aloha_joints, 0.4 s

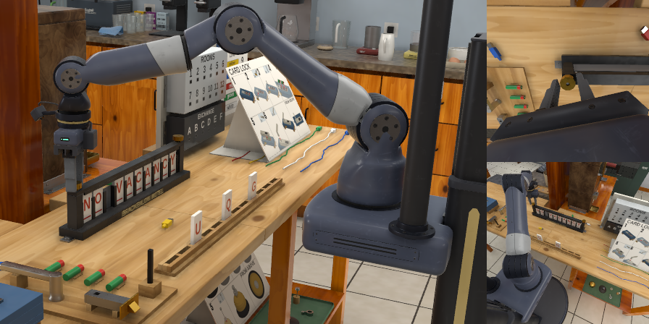R joints -30 63 39 0 77 -167, 607 323 918, 0 0 -100, 31 -95 0, 35. Torso joints 498. Base. Camera -239 1512 1389, 36 -89 -28, -92 -38 5
[-0.532, 1.101, 0.689, 0.002, 1.346, -2.921, 0.32, 0.498, 0.000, 0.000, 0.000]

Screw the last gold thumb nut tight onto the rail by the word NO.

[-0.532, 1.099, 0.694, 0.001, 1.345, -2.921, 0.00, 0.498, 0.000, 0.000, 0.000]
